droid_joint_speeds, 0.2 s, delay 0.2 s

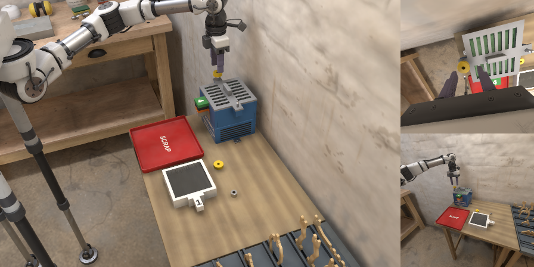R joints -50 99 82 74 -97 -100 -37, 831 127 212, 0 -1 -100, 20 -98 1, 46. Torso joints 689. Base. Camera 653 -978 865, 7 76 -65, 99 -14 -6

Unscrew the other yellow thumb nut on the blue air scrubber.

[-0.01, -0.01, 0.01, 0.01, 0.01, 0.01, 0.00, 0.58, 0.000, 0.000, 0.000, 0.00]
